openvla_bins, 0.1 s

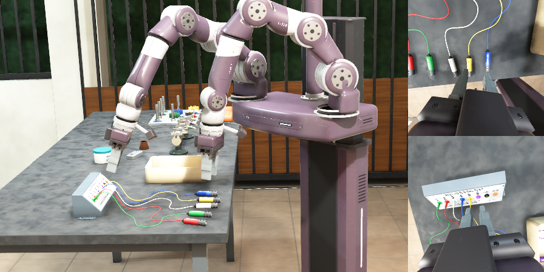R -272 92 2010, -29 93 22, 5 -21 98, 19. L 15 109 1981, -5 96 28, 36 -24 90, 37. Base. Camera 644, -4 -97 -23

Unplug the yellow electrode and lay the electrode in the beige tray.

126 130 126 128 127 133 51 129 133 125 127 118 124 100 128 128 128
